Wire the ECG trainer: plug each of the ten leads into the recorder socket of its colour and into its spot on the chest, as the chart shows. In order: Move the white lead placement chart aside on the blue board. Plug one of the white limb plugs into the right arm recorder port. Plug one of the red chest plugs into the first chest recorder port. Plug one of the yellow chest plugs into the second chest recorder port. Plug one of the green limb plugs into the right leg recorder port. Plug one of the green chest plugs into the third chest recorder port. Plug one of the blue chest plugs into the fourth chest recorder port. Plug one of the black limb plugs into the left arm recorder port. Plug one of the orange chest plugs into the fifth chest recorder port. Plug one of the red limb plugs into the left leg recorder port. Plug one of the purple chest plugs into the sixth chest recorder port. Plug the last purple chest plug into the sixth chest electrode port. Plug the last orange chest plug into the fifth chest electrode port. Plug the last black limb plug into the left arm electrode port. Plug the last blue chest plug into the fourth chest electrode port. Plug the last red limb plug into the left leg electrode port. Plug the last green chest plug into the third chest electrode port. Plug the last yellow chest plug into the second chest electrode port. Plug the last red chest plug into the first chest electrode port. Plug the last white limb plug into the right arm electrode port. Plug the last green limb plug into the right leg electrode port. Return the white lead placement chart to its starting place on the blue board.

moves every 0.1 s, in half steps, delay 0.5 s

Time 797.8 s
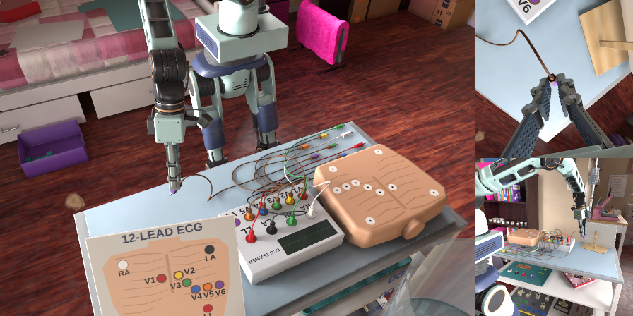C544 R464668403501597475504475403013e446567500

R541520490511510466500
R537528489513508466500
R537538489515508467500e495592477
R542558488514508469500e498606479
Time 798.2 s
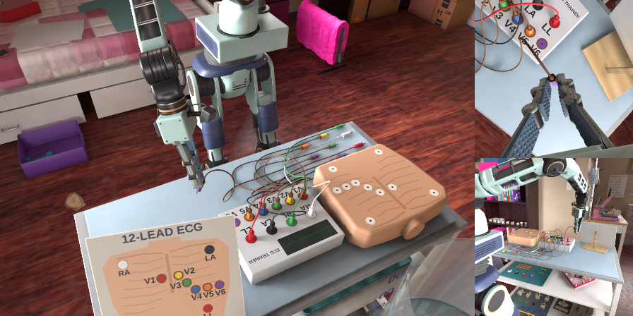C544 R477666403526594478490480402013e442573501

R542574488510508474500e510594476
R535572490505504485500
R523558493502502494500
R512530495
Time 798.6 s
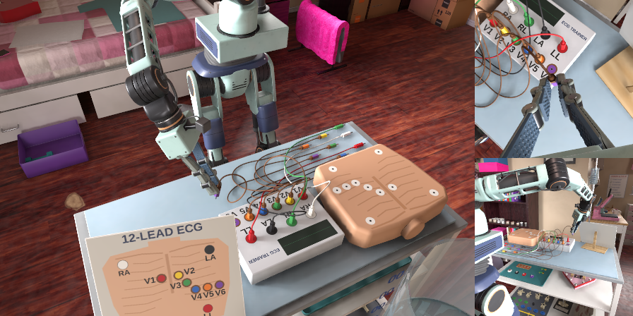C544 R486670401548586484480493402013e440586497

hold
hold
hold
R497508501
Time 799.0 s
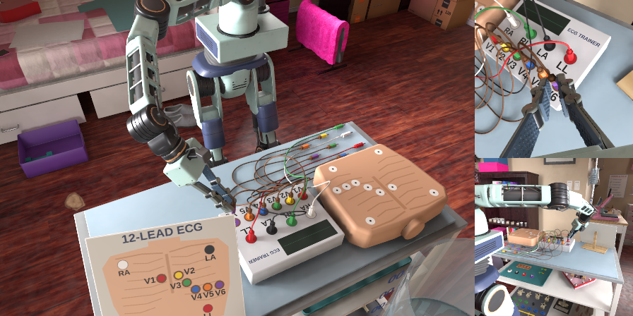C544 R494685398561579488476504403013e442606492

R497516503
R497516501
R498514499
R500512500
